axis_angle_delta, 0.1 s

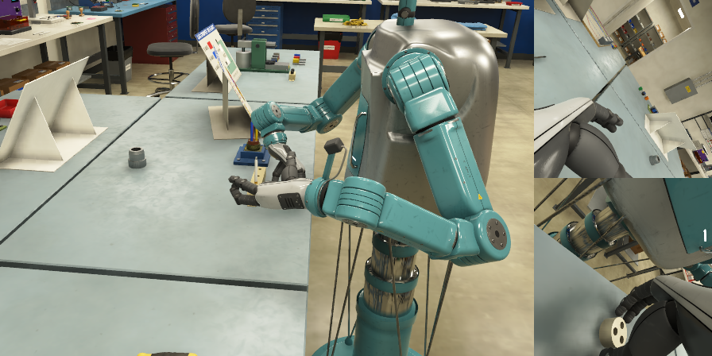R 308 -8 20, 19 32 -93, -87 50 0, 46, tips 15 16 125, 24 77 125, 6 77 125. L 332 354 249, 36 -93 5, -87 -32 38, 96, tips 15 12 123, 21 -106 124, 4 -106 125. Base. Camera 251 1213 619, 8 -91 -41, -100 -10 2

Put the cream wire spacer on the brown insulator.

right position: 0.0 0.0 0.0; rotation: 0.32 -0.94 -0.08 0.1; gripper: 4.4; thumb: 0.0 0.3 0.0; index: 0.0 -0.2 0.0; middle: 0.0 -0.2 0.0
base: 0.0 0.0 0.0
